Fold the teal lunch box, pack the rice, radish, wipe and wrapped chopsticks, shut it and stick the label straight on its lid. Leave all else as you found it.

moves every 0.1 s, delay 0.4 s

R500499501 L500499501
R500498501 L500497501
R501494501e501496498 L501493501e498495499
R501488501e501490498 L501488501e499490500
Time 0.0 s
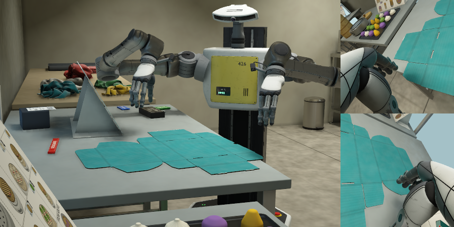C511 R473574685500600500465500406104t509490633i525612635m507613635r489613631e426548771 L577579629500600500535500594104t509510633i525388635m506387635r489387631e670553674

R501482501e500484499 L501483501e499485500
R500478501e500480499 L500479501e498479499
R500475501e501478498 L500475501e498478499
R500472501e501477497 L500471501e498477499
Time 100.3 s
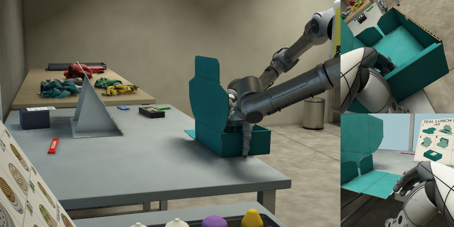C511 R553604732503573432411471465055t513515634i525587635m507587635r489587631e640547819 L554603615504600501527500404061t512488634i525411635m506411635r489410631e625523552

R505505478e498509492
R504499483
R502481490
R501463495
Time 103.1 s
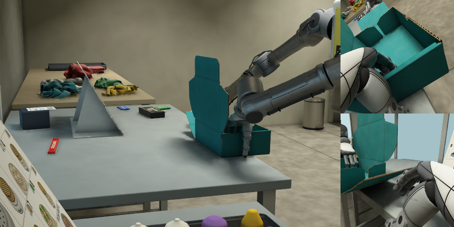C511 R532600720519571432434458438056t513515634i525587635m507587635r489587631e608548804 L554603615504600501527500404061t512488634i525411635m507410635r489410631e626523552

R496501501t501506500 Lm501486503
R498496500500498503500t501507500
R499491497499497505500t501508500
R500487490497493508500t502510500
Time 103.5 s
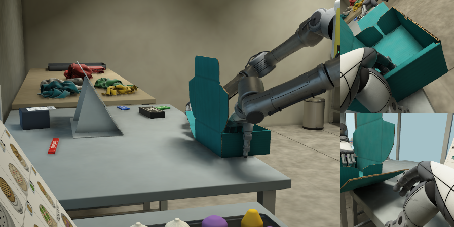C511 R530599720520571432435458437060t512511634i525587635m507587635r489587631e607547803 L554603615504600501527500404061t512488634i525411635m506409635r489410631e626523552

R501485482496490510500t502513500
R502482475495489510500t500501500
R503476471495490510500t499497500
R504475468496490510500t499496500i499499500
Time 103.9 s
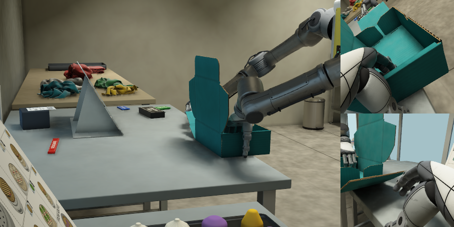C511 R530597719519571432439455435058t512513634i525587635m507587635r489587631e606547803 L554603615504600501527500404061t512488634i525411635m507411635r489410631e626523552

R505476465496489510500t499497500i499500500m500501500
R505481463496488511500t500498500r500501500
R505486462496488512500t500498500i500502500 Lm499485503
R504493464497488512500t500497500i501503500m500502500r500502500
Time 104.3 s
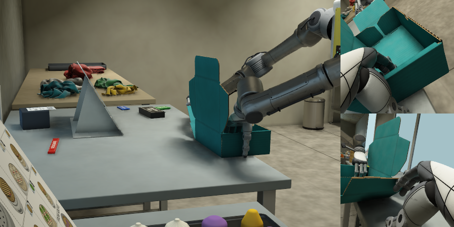C511 R530589708519569431457442430054t513517634i525587635m507587635r489587631e601548798 L554603615504600501527500404061t512488634i525411635m507411635r489410631e626523552

R504499467497487512500t500498500m500501500r500501500
R504504470498487513500t500497500i501505500m500503500r500503500
R504506472499488513500t500499500i500504500m500501500r500501500 Lm500485503
R504509476502489512500t500498500i500505500m500502500r500502500
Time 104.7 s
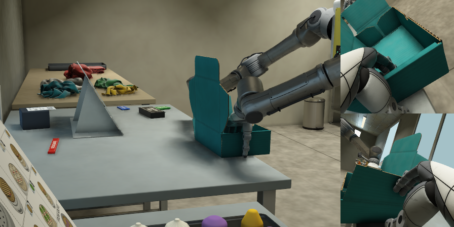C511 R533581692519569430481433428056t513514634i524587635m507588635r489588631e593550789 L554603615504600501527500404061t512488634i525411635m507411635r489410631e626523552

R505510478506490512500t500499500i500503500
R505508482511493511500
R504506486514497510500t500501500i500499500m500500501r500499500
R502505490516500510500t500504500
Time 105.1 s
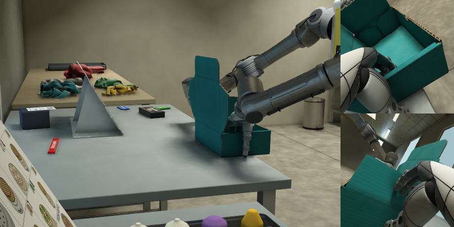C511 R534583680519571432508430429062t512512634i524590635m507590635r488590631e586551777 L554603615504600501527500404061t512488634i525411635m506410635r489410631e626523552

R501505492516501510500t500508499i500496500m500498500r500497500
R500504492516501510500t501514499i500492500m500496500 Lm500485503
R500504493516502509500t501512499i500492500m500495500r500497500
R500505494516502509500t500506500i500495500r500494500
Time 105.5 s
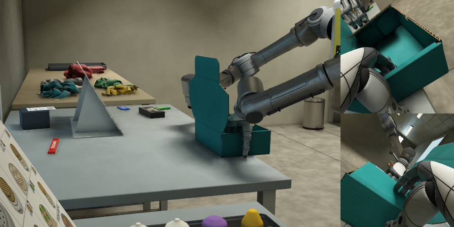C511 R536587673512583446525445420063t512512634i525592635m506589635r488591631e581544776 L554603615504600501527500404061t512488634i525411635m506410635r489410631e626523552

R500505495516502509500t499493501i500499500m500499500r500498500e485476491
R500505494515502508500t498490501e485476488
R500506495513502507500t499493500i500498500m500499500r500499500
R499507498510502505500t500499500i500497500
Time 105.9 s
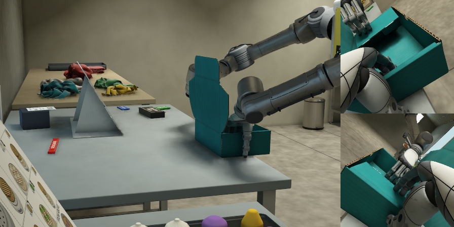C511 R535589671499594465529467410046t514524633i525586635m507586635r488588631e576536776 L554603615504600501527500404061t512488634i525411635m506410635r489410631e626523552

R499509500507501503500t500503500i500499500
R499510500504501501500t500502500i500499500m500500501r500496500 Lm500486503
R499509500503501501500t500507499i500497500m500499500r500495500
R500509501t500506499i500496500r500496500
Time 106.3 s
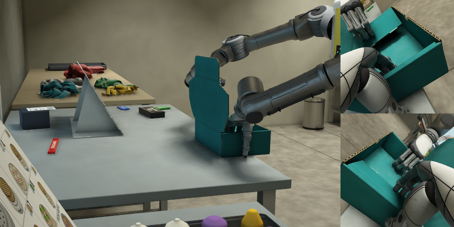C511 R535591669487598487529491405052t513516634i525586635m507585635r488585631e570525772 L554603615504600501527500404061t512488634i525411635m507410635r489410631e626523552

R500509502t500507499i500495499m500497499r500497500 Lm500486503
R499508502t500504500i500495500m500497500r500497500
R499507502t500504500m500497500 Lm500487503
R499506502t500503500i500496500m500498500r500498500
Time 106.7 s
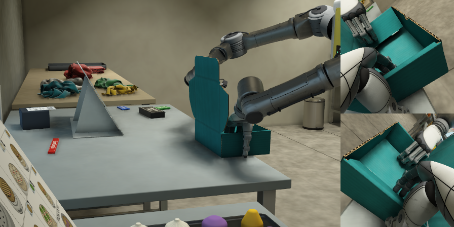C511 R534596669483598495527499404046t514521634i525584635m507583635r489580631e568523769 L554603615504600501527500404061t512488634i525411635m507410635r489410631e626523552

R498506503t500504500i499496500m500497500r500497500
R498505503t500503500i499496500m500497500
R498504503t500503500i500496500m500497500r500497500
R498503504500500499500t500504499i500495499m500497500r500497500 Lm500487504
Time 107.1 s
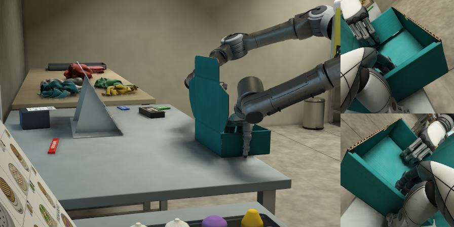C511 R534599670484599495527499404037t515526634i525580635m506580635r489577631e569525769 L554603615504600501527500404061t512488634i525411635m507410635r489410631e626523552

R498502505t500505499i500494499m500496500r500497500
R498501504501500499500t500506499i500494499
R498501505501500499500t500505499i499493499m500496499
R498501504t500506499i499492499m500495499r500497499 Lm500488503
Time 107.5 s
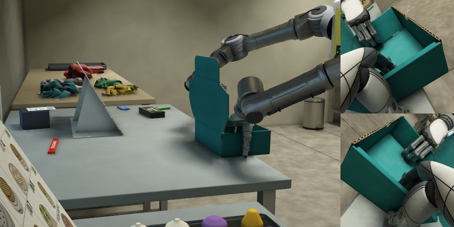C511 R533600671484599495527499404031t515530634i525577635m506577635r489574631e569526769 L554603615504600501527500404061t512488634i525411635m507410635r489410631e626523552

Rt500507498i499491498m500494498
R500500501500500500500t500507498i499490498r500497499 L500500501500500500500
Rt500509498i499490498m500494499 Lm500489503
Rt500512497 Lm500494501
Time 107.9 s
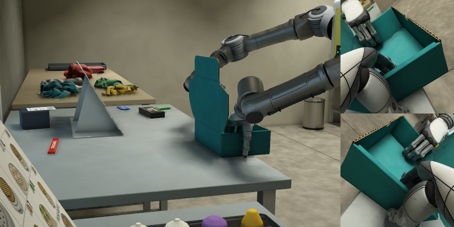C511 R533601672485599495527499404025t516534633i525576635m507576635r489573632e569526769 L554603615504600501527500404061t512488634i525411635m507409636r489410631e626523552

Rt501514496i500491498 Lm500501500
Rt501516495i499490497m500494498 Lm500503500
Rt501517495i499489497 Lm500504500
Rt501518494i499488497r500498500 Lm500506499
